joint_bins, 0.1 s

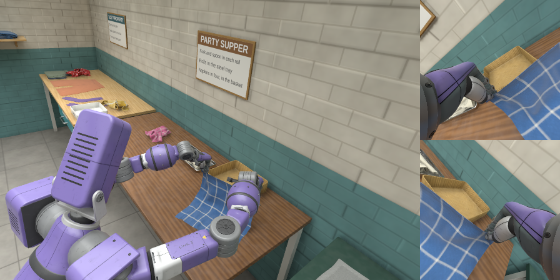R joints 124 31 -87 53 75 -47 17, 778 -221 166, 20 0 -98, 97 16 20, 0, tips 14 42 124, 20 51 126, 5 50 125, -12 47 122. L joints 116 11 -67 51 45 -62 33, 774 52 167, 20 1 -98, -97 12 -20, 0, tips 12 -46 123, 24 -47 125, 3 -51 127, -13 -46 122. Torso joints 342. Base. Camera -135 -598 937, 72 51 -46, 60 -79 7

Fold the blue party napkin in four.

131 139 119 148 120 136 144 0 128 128 128 128 128 128 128 128 128 128 128 128 124 136 125 149 120 125 141 0 128 128 128 128 128 128 128 128 128 128 128 128 127 128 128 128
